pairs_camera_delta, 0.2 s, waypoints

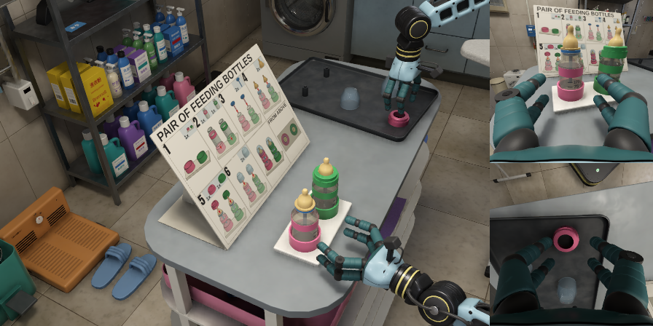R 416 -164 1325, 7 77 64, -62 53 -58, 53, tips 18 -35 131, 19 34 131, -19 34 131, -19 -35 131. L 183 153 982, -72 -41 56, 69 -51 52, 72, tips 19 44 131, 19 -44 131, -19 -44 131, -19 44 131. Base. Camera 832, -7 -76 -64

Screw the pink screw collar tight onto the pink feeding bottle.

R: position x=+6 y=-3 z=+12 rotation rx=+0.3 ry=-1.2 rz=-1.2 grip=+1 thumb thumb_x=+0 thumb_y=-1 thumb_z=+0 index index_x=+0 index_y=+0 index_z=+0 middle middle_x=+0 middle_y=+0 middle_z=+0 ring ring_x=+0 ring_y=+0 ring_z=+0 | L: position x=+0 y=+0 z=+0 grip=+1 thumb thumb_x=+0 thumb_y=+0 thumb_z=+0 index index_x=+0 index_y=+0 index_z=+0 middle middle_x=+0 middle_y=-1 middle_z=+0 ring ring_x=+0 ring_y=+1 ring_z=+0 | base forward=+0 left=+0 turn_left=+0.0
